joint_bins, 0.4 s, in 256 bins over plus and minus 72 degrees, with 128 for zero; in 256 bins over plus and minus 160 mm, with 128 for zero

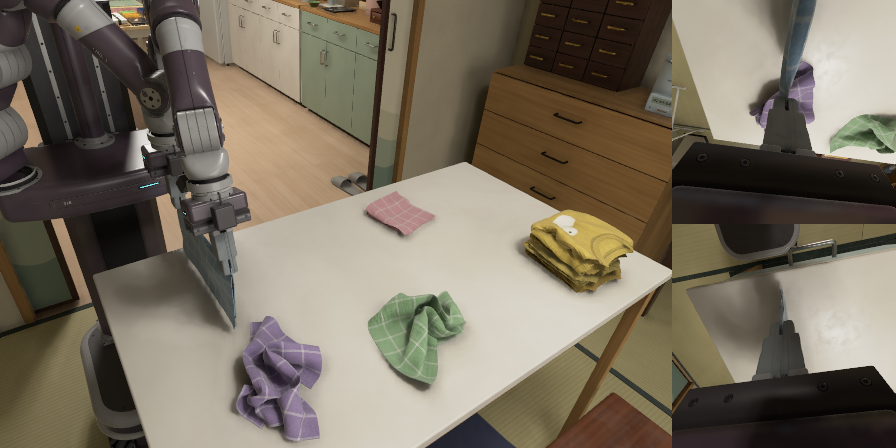R joints -50 25 -3 114 0 45 49, 299 98 931, -1 0 -100, -2 100 0, 2. L joints -11 33 0 95 -5 37 17, 546 106 932, 25 1 -97, -2 100 0, 2. Torso joints 622. Base. Camera 1137 -78 1420, -69 47 -56, 54 84 4

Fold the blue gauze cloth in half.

132 125 131 135 132 119 120 0 123 131 129 126 119 127 140 0 128 128 128 128
